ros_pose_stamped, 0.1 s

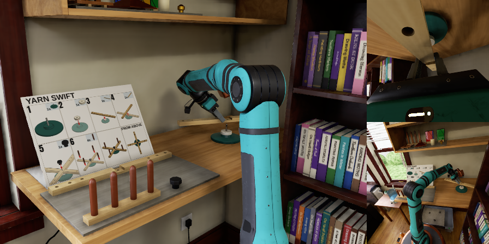R 596 -428 103, -29 -61 -73, 91 -42 0, 32. Camera -299 657 481, 69 -67 -28, -69 -72 2
pose: {position: {x: 0.5957, y: -0.4280, z: 0.1027}, orientation: {x: 0.786, y: 0.500, z: -0.308, w: 0.194}}
gripper: {position: 0.0315}

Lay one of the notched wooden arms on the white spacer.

pose: {position: {x: 0.5959, y: -0.4285, z: 0.0975}, orientation: {x: 0.785, y: 0.500, z: -0.309, w: 0.195}}
gripper: {position: 0.0000}
